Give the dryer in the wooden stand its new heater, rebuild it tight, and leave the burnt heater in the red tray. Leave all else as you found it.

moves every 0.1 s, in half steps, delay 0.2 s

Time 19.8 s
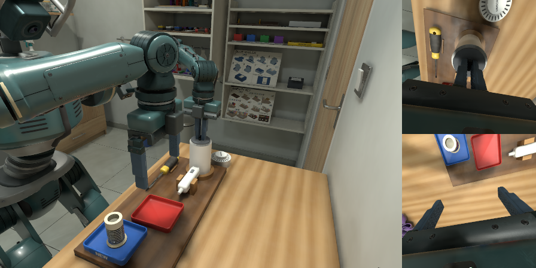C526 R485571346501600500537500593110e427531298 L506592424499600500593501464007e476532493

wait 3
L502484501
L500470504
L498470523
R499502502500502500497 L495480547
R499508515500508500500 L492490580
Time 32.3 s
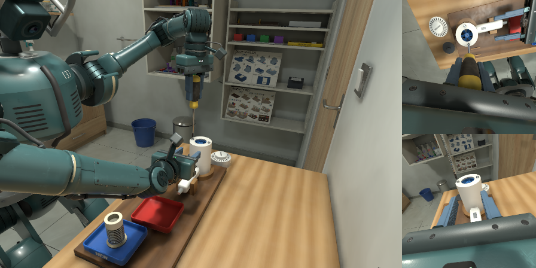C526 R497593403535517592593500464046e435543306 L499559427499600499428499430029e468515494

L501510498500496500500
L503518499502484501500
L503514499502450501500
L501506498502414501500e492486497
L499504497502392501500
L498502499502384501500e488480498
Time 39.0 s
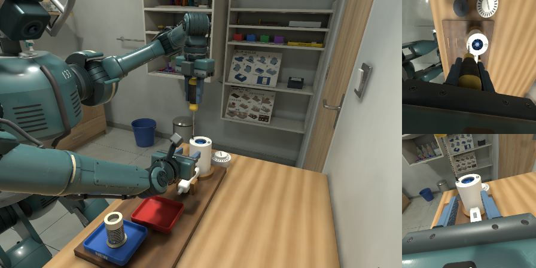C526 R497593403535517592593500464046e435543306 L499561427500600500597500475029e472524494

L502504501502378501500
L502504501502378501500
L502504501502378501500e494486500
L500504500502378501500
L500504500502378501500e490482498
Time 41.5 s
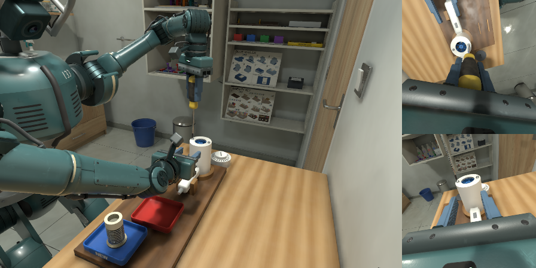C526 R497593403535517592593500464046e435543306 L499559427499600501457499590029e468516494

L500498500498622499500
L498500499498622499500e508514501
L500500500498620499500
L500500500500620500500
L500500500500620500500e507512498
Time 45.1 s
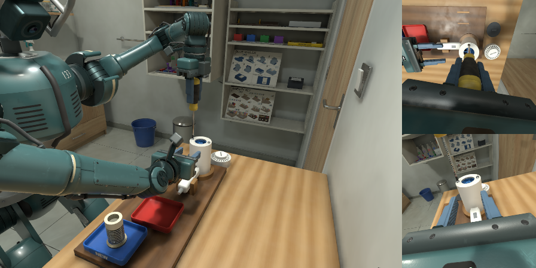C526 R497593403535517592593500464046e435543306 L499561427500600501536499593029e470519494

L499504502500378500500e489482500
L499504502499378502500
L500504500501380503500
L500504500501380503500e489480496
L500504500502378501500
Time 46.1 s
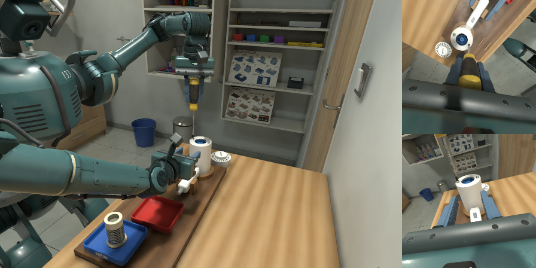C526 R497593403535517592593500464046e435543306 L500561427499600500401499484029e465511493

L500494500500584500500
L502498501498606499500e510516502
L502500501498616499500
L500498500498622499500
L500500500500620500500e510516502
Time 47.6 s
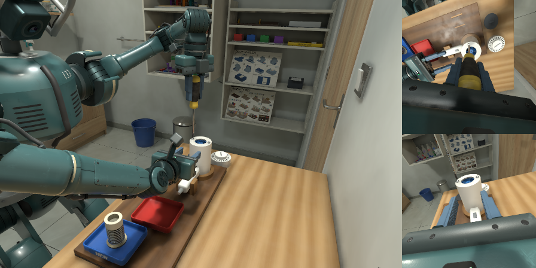C526 R497593403535517592593500464046e435543306 L499559427500600500594500534029e472523494

L500498500498620499500e504510500
L500500500498620499500
L500500500498620499500
L500500500500620500500e504510500
L500498500500612500500
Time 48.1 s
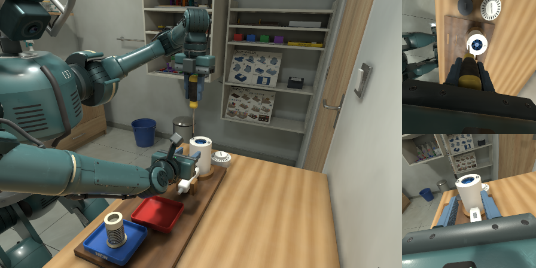C526 R497593403535517592593500464046e435543306 L499559426499600500579500438029e474526494

L500498500498600499500
L500500500498562499500
hold
hold
hold
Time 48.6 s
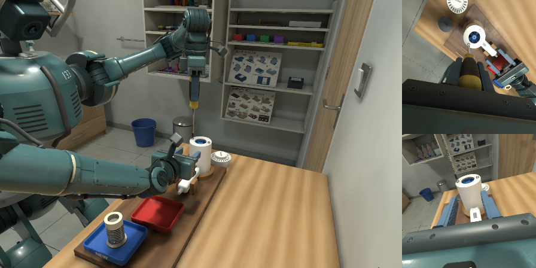C526 R497593403535517592593500464046e435543306 L499559427499600500510500401029e474528494

L499508502500494500500
L499516502500482500500
L500514500500450500500e497496503
L500504500502418501500e496488500
L501504498502396501500
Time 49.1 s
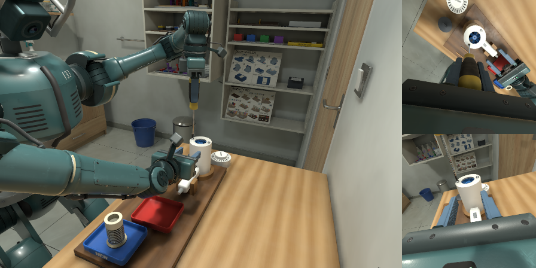C526 R497593403535517592593500464046e435543306 L499561427499600499521500402029e474528494

L500504500502384501500e493486502
L500504500502378501500
L500504500502378501500
L500504500502380501500e494486500
L500504500502380501500
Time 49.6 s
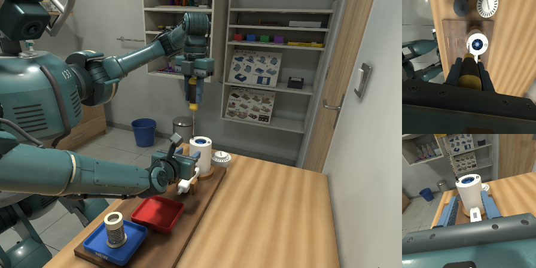C526 R497593403535517592593500464046e435543306 L499561427500600500594500465029e473525495

L500504500502378501500
L502504501501378503500e494486500
L502504501501378503500
L500504500502380501500
L500504500502378501500e492484499
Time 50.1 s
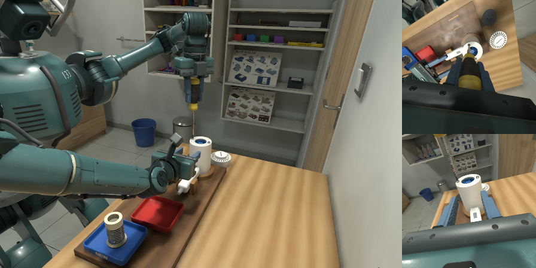C526 R497593403535517592593500464046e435543306 L500561427500600500573500569029e471521494

L499504502502378501500
L499504502502378501500
L499504502502378501500e492484499
L499504502502378501500
L499504502502378501500e490482498
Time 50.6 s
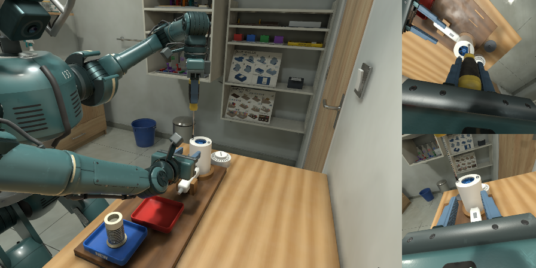C526 R497593403535517592593500464046e435543306 L500561427500600501470499595029e469517494

L500504500501380503500
L500504500501380503500e489480496
L498504499502386501500
L497504501502402501500
L499496502501446503500
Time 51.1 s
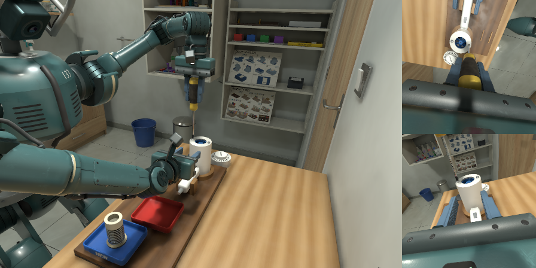C526 R497593403535517592593500464046e435543306 L500561427499600500401499516029e466513494

L500490500499494502500
L500488500500546500500
L500494500500584500500e506508500
L500498500498604499500
L500500500498614499500
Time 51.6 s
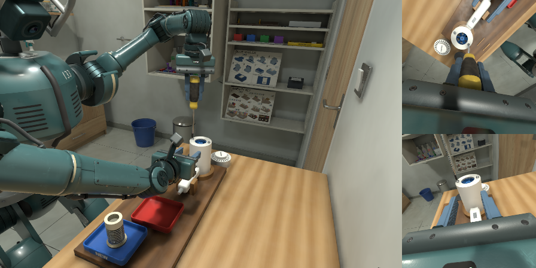C526 R497593403535517592593500464046e435543306 L499559427499600500400499506029e466513493

L500500500498620499500e508514501
L501500498500620500500
L501498498498622499500
L500500500498620499500e508516501
L500500500498620499500
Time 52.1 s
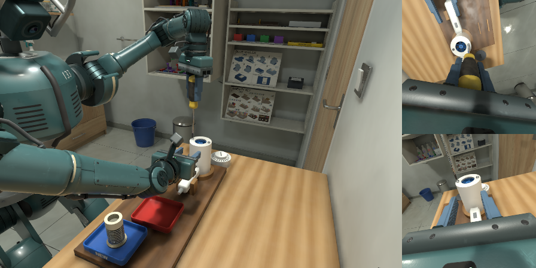C526 R497593403535517592593500464046e435543306 L499559427499600501457499590029e469518494

L500498500500620500500
L500500500500620500500e508512501
L500500500498622499500
L498500499498620499500
L500500500498622499500e504512500
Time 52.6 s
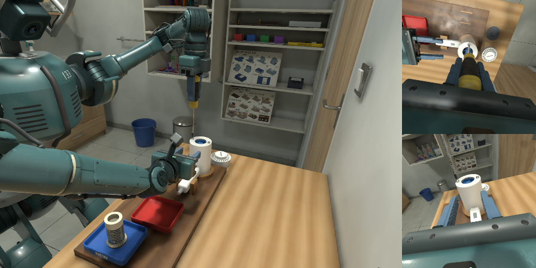C526 R497593403535517592593500464046e435543306 L500559427500600500562500579029e471521494

L500500500500622500500
L500498500498620499500
L500498500498620499500e506512500
L500500500499622497500
L498500499499620497500e504508500
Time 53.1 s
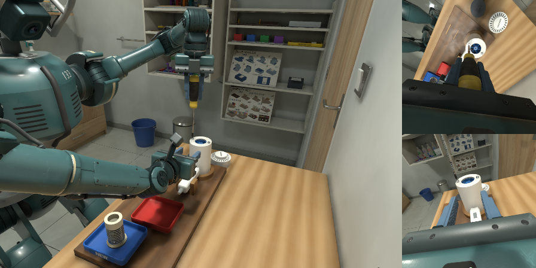C526 R497593403535517592593500464046e435543306 L499559427499600500598501478029e473525494

L500500500500620500500
L500498500500612500500
L500500500500600500500e503506499
L500500500500560500500
L500500500500522500500
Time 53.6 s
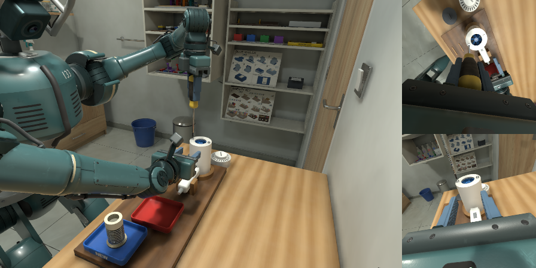C526 R497593403535517592593500464046e435543306 L499559427499600500528500404029e474528494

hold
hold
hold
L500506500500494500500
L498514499500482500500
L498512499500450500500
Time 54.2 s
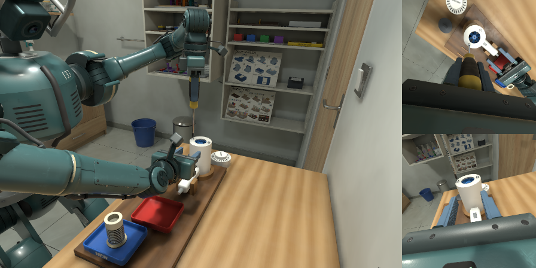C526 R497593403535517592593500464046e435543306 L499559427499600500511500401029e474528494

L500504500500418500500
L500502500500394500500
L501502498500382500500e493486502
L501502498502380501500
L501502498501380503500
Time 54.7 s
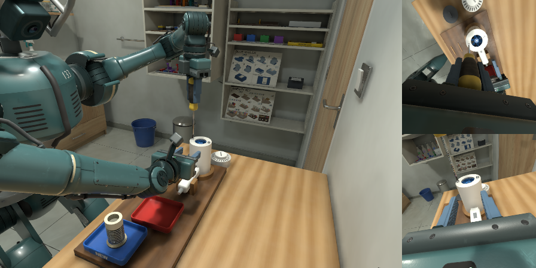C526 R497593403535517592593500464046e435543306 L499561427500600500569500428029e474527494

L502504501499378502500e493488502
L500504500500380500500
L500504500500380500500
L500504500502380501500e494486500
L502504501499378502500
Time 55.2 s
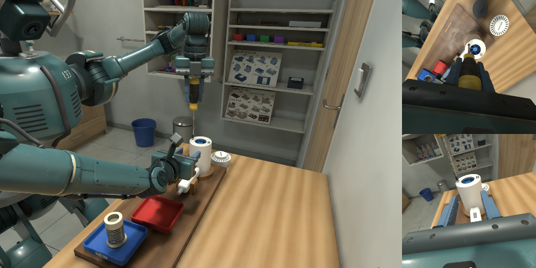C526 R497593403535517592593500464046e435543306 L499561426500600500595500531029e472524494

L500504500500378500500
L500504500502380501500e492484499
L500504500502378501500
L500504500501378503500
L499504502499380502500e491484501
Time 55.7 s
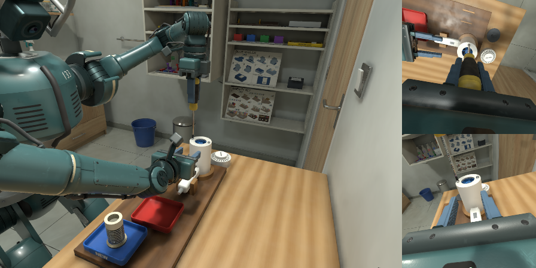C526 R497593403535517592593500464046e435543306 L500561426500600501514499599029e470520494

L499504502500380500500
L500504500502380501500
L500504500501380503500e491482497
L500504500501378503500
L497504501502388501500
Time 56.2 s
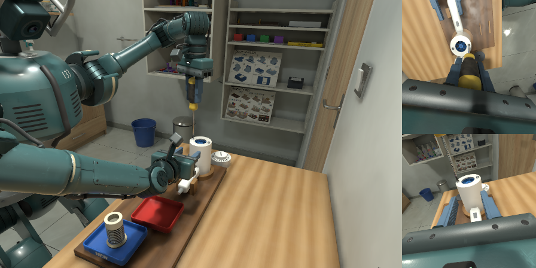C526 R497593403535517592593500464046e435543306 L500560427500600501417499556029e468515494

L498502499502402501500
L500496500500444500500
L500488500499494502500e494490498
L500488500499546502500e498498499
L500494500500582500500e506508500
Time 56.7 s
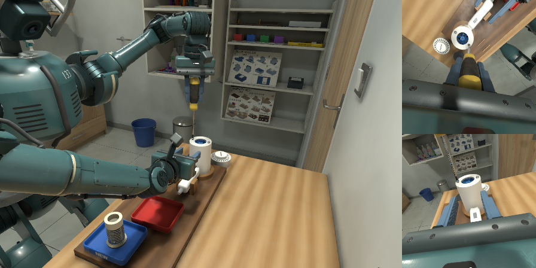C526 R497593403535517592593500464046e435543306 L500560427499600500401499485029e466512493

L500500500498606499500
L500500500498616499500
L500500500498620499500e508516501
L500498500498622499500
L501498498498620499500
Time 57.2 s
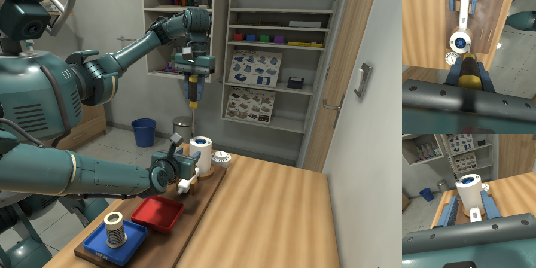C526 R497593403535517592593500464046e435543306 L499559427499600501430499571029e468516494

L502500501500620500500e509512499
L500500500500620500500
L501498498498620499500
L500500500498620499500e506512500
L500500500498620499500
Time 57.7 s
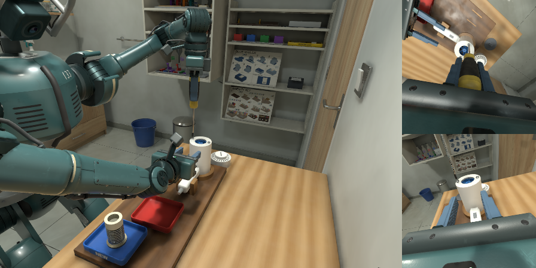C526 R497593403535517592593500464046e435543306 L500559427500600501522499597028e471521494

L498500499498622499500
L498500499500622500500e507512498
L500500500500620500500
L500498500498622499500
L500500500498620499500e504510500
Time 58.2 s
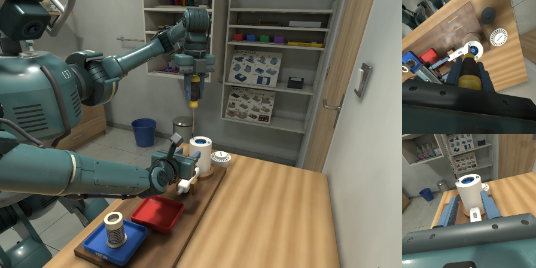C526 R497593403535517592593500464046e435543306 L499559426500600500597500523028e473524494

L500500500498620499500
L498498499499620497500
L500500500498620499500e504510500
L499500502500612500500
L500500500500598500500
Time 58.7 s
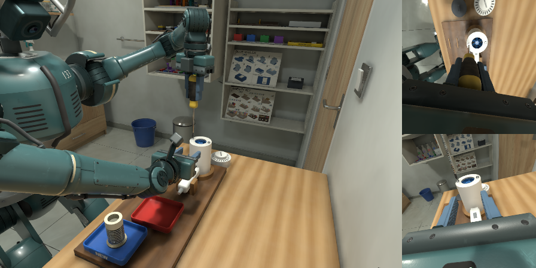C526 R497593403535517592593500464046e435543306 L499559426500600499563500423028e474527494

L500500500500562500500
L500500500500524500500
L500498500
hold
hold
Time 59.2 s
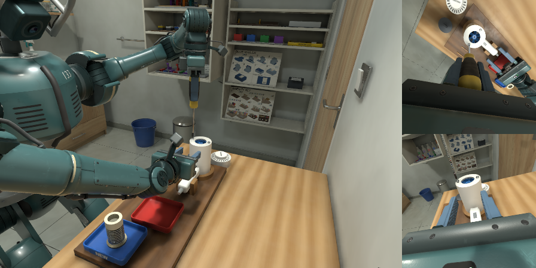C526 R497593403535517592593500464046e435543306 L499559427499600500510500401028e475529493

L500508500500494500500
L500516500500486500500
L500512500500468500500
L500504500500446500500e495492502
L498502499500418500500
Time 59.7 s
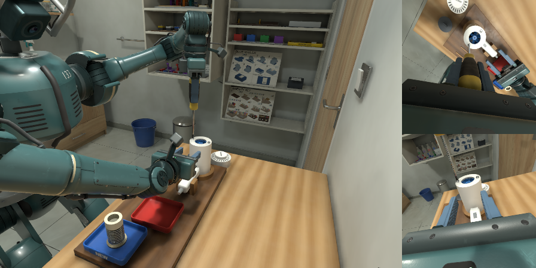C526 R497593403535517592593500464046e435543306 L499561427499600500527500404029e475530494

L501502498500394500500
L501502498502380501500e496486500
L501502498502380501500
L500502500500380500500
L500504500500380500500e493488502
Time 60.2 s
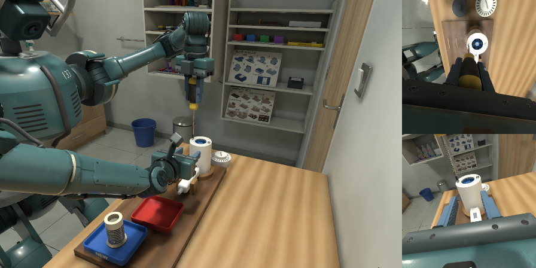C526 R497593403535517592593500464046e435543306 L499561426500600500592500461028e474526494

L502504501499378502500
L502504501501378503500
L502504501502380501500e494486500
L500504500502380501500
L500504500500378500500e491484501
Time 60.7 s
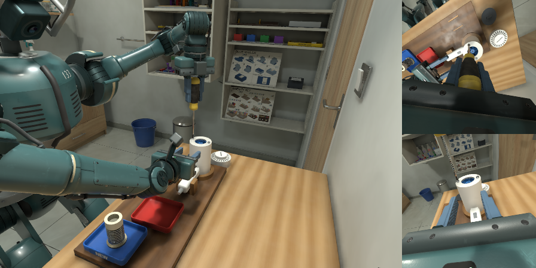C526 R497593403535517592593500464046e435543306 L500561426500600500576500565028e472523494

L500504500500378500500
L500504500502380501500
L500504500502378501500e492484499
L501504503502378501500
L499504502500378500500
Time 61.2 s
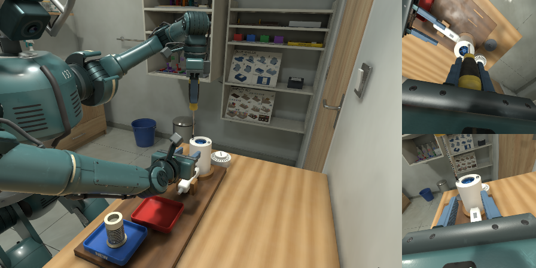C526 R497593403535517592593500464046e435543306 L500560426500600501475499597028e470519494

L499504502500378500500e489484500
L500504500501384503500
L500504500501404503500
L500502500502430501500
L500500500500452500500
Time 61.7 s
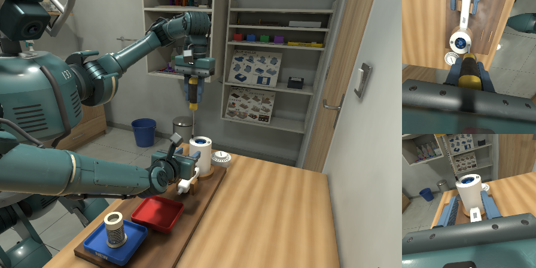C526 R497593403535517592593500464046e435543306 L500560427499600500404499526028e468515494

L500498500500468500500
L500496500500474500500e494488498
L500496500500476500500
L500496500500478500500
L500496500500480500500
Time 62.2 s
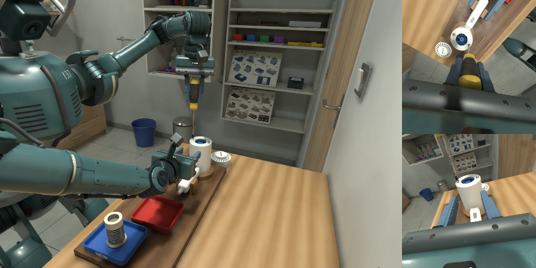C526 R497593403535517592593500464046e435543306 L499560427499600500400499493028e467513494

L500496500500486500500
L500496500500490500500
L500496500502492501500
L500494500502494501500
L500496500500498500500
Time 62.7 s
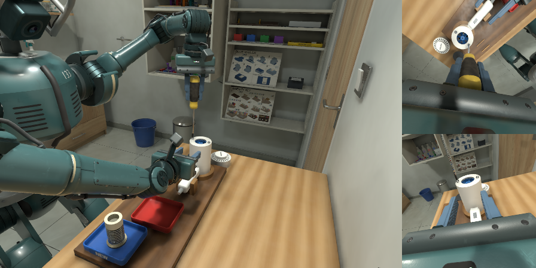C526 R497593403535517592593500464046e435543306 L499559427499600500402499480028e466513493

hold
hold
L500500500500526500500
L501500503500554500500
L501502503498584499500e506512502
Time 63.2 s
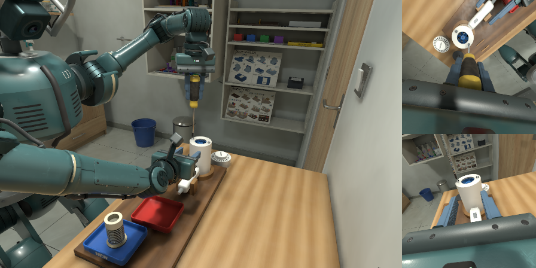C526 R497593403535517592593500464046e435543306 L499559427499600500401499486028e467513493

L502500501498606499500
L501500498498618499500
L501500498500622500500e511516500
L500500500500622500500
L500498500500622500500e508514501
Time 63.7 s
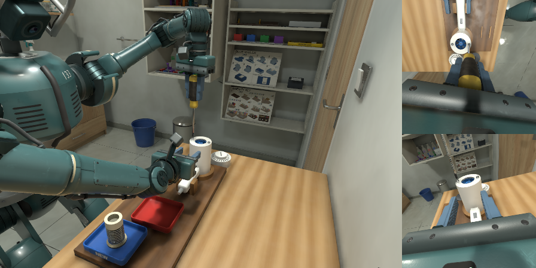C526 R497593403535517592593500464046e435543306 L500559427500600501431499573028e469517494

L500500500498622499500
L500500500498620499500e506512500
L500500500500622500500
L499498497500622500500
L499500497500620500500e507512498
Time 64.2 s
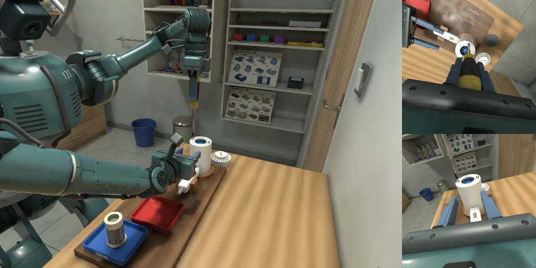C526 R497593403535517592593500464046e435543306 L500559427500600501546499589028e471521494

L500500500498622499500
L500498500498620499500e504510501
L500498500500620500500
L500498500500622500500
L500500500500622500500e506514500
